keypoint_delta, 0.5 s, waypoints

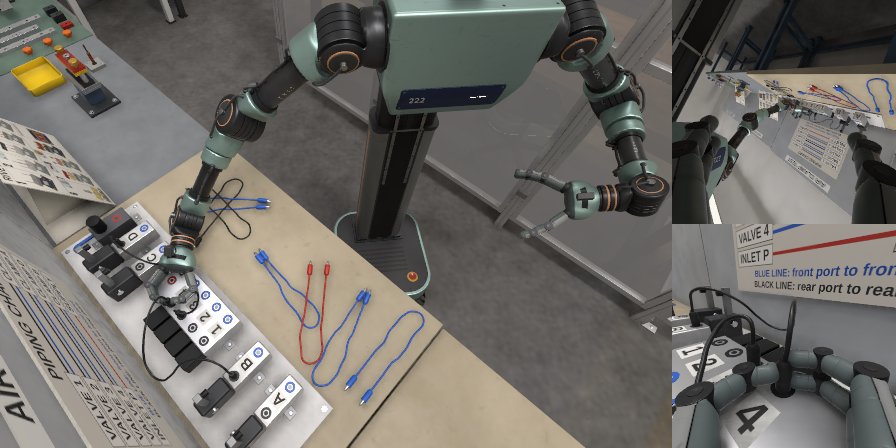R -397 886 287, -5 10 -99, -99 -9 4, 6, tips 0 -12 127, 12 11 130, -12 11 131. L 466 717 486, -93 34 13, 1 36 -93, 126, tips 0 75 145, 12 -74 147, -12 -74 147. Base. Camera 1780, 2 86 51, 100 -2 0

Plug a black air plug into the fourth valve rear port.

R502500502514495498483492500t500491502i500509500m500509500 L498500499500500500500500500 B500499500
